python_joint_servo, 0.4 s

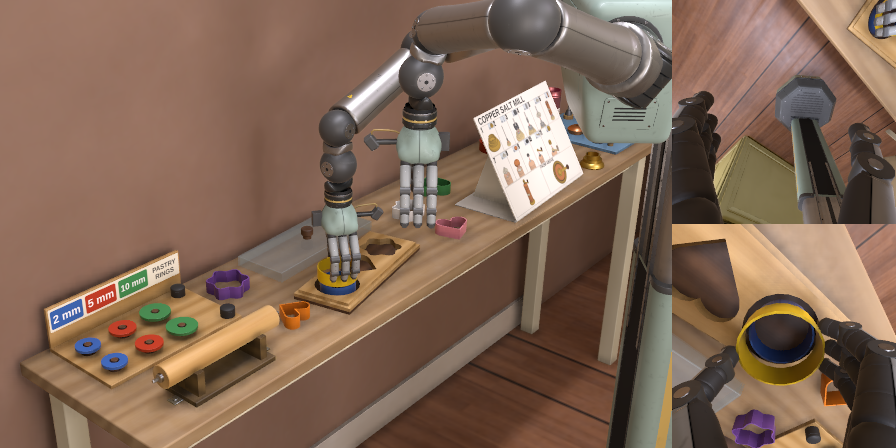R joints 75 3 -107 54 -67 -3 35, 584 -34 893, 0 0 -100, -30 95 0, 83, tips 0 -54 145, 23 41 147, 0 47 147, -23 42 147. L joints 125 46 -122 127 -71 15 -103, 430 226 1163, 0 0 -100, 0 -100 0, 126, tips 0 76 145, 23 -74 147, 0 -74 147, -23 -74 147. Torso joints 903. Base. Camera 496 1830 1879, 5 -90 -43, -100 -5 0
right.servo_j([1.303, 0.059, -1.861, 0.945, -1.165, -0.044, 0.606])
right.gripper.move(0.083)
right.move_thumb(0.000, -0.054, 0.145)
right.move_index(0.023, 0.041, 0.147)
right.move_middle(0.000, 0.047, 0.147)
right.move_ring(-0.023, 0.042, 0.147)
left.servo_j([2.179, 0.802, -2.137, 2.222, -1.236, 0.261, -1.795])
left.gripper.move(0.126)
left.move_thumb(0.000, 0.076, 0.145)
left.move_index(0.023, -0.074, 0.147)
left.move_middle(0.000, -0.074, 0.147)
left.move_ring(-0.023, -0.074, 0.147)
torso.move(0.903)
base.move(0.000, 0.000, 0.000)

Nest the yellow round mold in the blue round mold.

right.servo_j([1.273, 0.035, -1.878, 0.885, -1.136, -0.039, 0.578])
right.gripper.move(0.067)
right.move_thumb(0.000, -0.045, 0.145)
right.move_index(0.023, 0.038, 0.147)
right.move_middle(0.000, 0.038, 0.147)
right.move_ring(-0.023, 0.039, 0.147)
